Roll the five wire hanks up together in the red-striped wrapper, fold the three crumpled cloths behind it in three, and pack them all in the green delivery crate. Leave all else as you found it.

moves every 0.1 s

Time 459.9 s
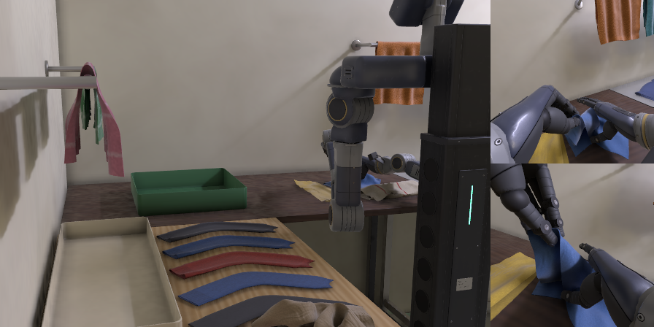C511 R597608747442574535478445581096t515519624i526639602m504648607r483641602l468606601e677607647 L589584732540574554522550416000t515462626i521448626m504450626r488453622l472451610e572607620

R509499503
R508499501l499502498
R507500501
R505500501l499502498
R503500500l499502498
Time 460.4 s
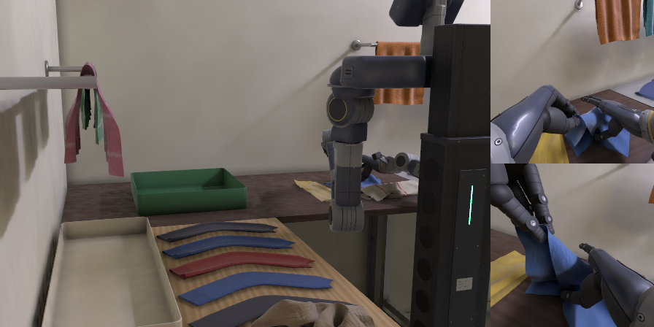C511 R601608748442574535478445581096t515519624i526639602m504648607r483641602l468606601e675607646 L589584732540574554522550416000t515462626i521448626m504450626r488453622l472451610e572607620

hold
hold
R501499499t500498500i500497503m500496503r501496504l502500500
R502498498i495455523m500449518r504457520l504492504 L500498500
R504496497i495449523m500447517r504455519l504490505 L501496500
R507493496i497459514l502490505 L502493500499499501500
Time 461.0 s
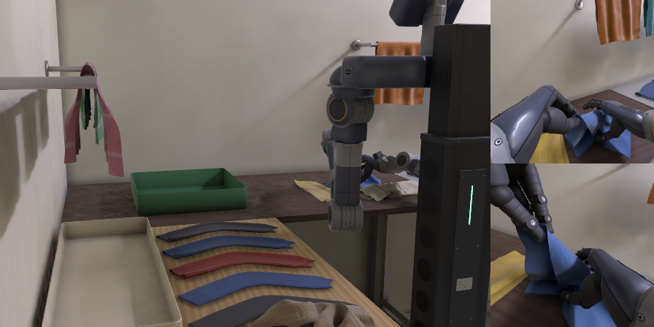C511 R602607747442574535478445581072t515517624i522602623m504606625r487605621l472597606e674607644 L589583732540574554522550416000t515462626i521448626m504450626r488453622l472451610e571607621

R510490494i499479502m500488500r501485501l500488503 L503491501498499502500
R512488492i500487500m500488500r500488500l500488502 L503488502497498502500
R514487491t500497499i500495500m500488500r500488500 L503485503497498502500
R515487492499501500500i500495500m500488500r500488500l500496500 L504484503497498503500
R516487493498502501500t500501500m500495500r500495500l500497500e488497490 L506483503496498503500
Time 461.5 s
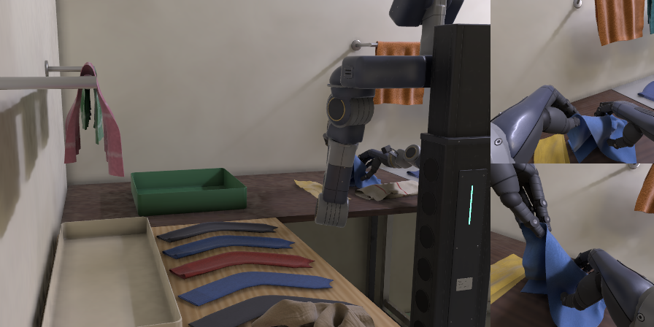C511 R608601744443574535479446581052t515515624i521580625m504583625r487582622l473582609e669606637 L591577734535578552523546414000t515462626i521448626m504450626r488453622l472451610e562606632

R518487494497503501500t500502500m500495500r500495500 L506483503496498503500
R518488495496504501500m500499500r500494500l500496500 L506483502496498504500e482487538
R518489497496506502500t501508499i500495500m500497500r500494500l500495500 L507483501496498504500e484485539
R519489498495506502500t500501500i500499500m500499500r500497500l500497500 L508483501496498504500
R520489498495506502500t500507499i500496499m500497499r500497500l500497500 L509484501496498505500
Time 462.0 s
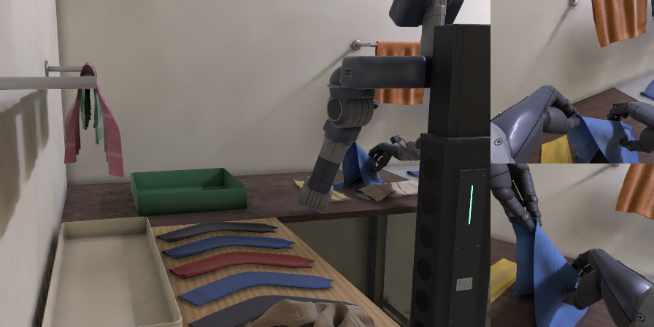C511 R618595742443575534488451587041t516520624i521574625m504578625r488574622l473576609e665605634 L594568735528584546523541412000t515462626i521448626m504450626r488453622l472451610e554599653

R520488498495507502500t500510498i500494499m500495499r500497500l500497500 L509484501496497505500
R519489497495507502500t500496500i500503500m500499500r500504500l500504500 L509483500496497505500
R519489497495506502500t500492501i500505501 L509483500495498505500
R519489497495506502500 L509484500495498504500
R519489498495507502500 L509484500496498504500
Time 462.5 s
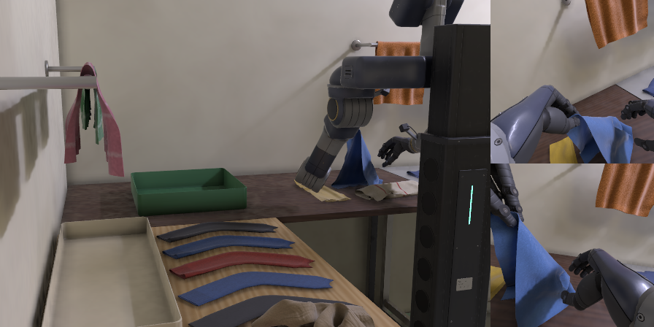C511 R629589741445576534501460592044t515518624i521576625m504577625r488577622l473579609e665606636 L598560735518590540524535410000t515462626i521448626m504450626r488453622l472451610e555587672

R518490497495508503500 L508483499497498505500
R517491496495508503500 L508483498497498505500
R515492496495509504500 L508484498497498505500
R514494495495511505500e494498497 L508484498498498505500
R512496495496512505500e488497493 L507485498498499504500e505478516
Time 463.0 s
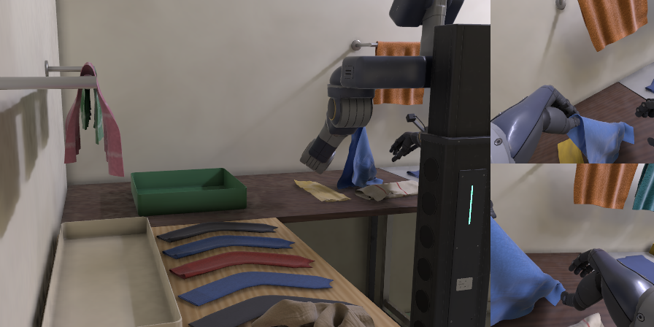C511 R637585740445576536517468593045t515517624i521577625m504577625r488577622l473579609e664606637 L602552735509593535524533409000t515462626i521448626m504450626r488453622l472451610e560575684

R511497495496511505500e489497493 L508484498499500503500e478457520
R509497495497510505500e492498495 L506488498499499503500e462444519
R508497495497510505500e494498495 L502492499498498503500e472452513
R507497496497508504500e496498497 L502494499498499502500e488470507
R505498497498505502500e497498499 L503494499499500502500e495482504
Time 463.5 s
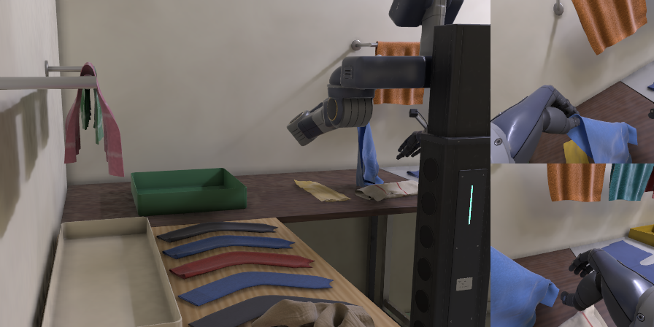C511 R642583738446573542538477590045t515517624i521577625m504577625r488577622l473579609e660604634 L604546735502594533524531408000t515462626i521448626m504450626r488453622l472451610e549554692

R504499498499503501500e499500500 L502496499e498491502
L500498499500500500500
hold
hold
hold
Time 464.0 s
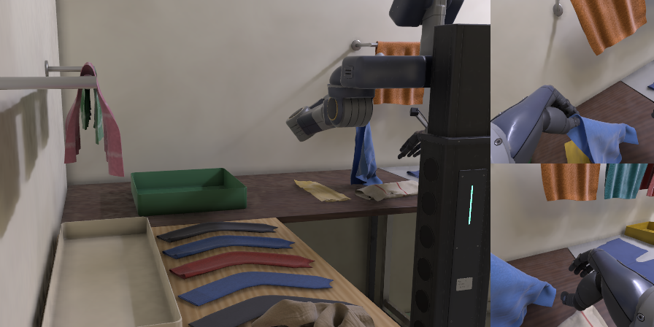C511 R643583738446573542542479588045t515517624i521577625m504577625r488577622l473579609e659604634 L605545735501595532524531408000t515462626i521448626m504450626r488453622l472451610e549551693

hold
hold
hold
hold
hold
